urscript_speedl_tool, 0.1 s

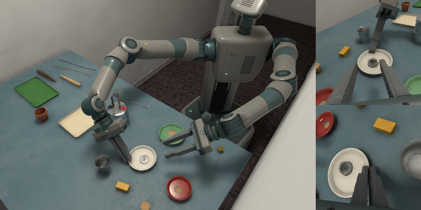R -131 811 495, 45 80 -39, -88 46 -9, 4. L 30 741 492, -89 45 -8, -10 -1 100, 50. Camera 836, 0 71 70, 100 1 0

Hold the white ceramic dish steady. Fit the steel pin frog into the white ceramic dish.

speedl(in_tool([0.005, 0.002, -0.005, 0.00, 0.00, 0.00]), a=5) # right
rq_move(254) # right
speedl(in_tool([0.000, 0.000, 0.000, 0.00, 0.00, 0.00]), a=5) # left
rq_move(155) # left
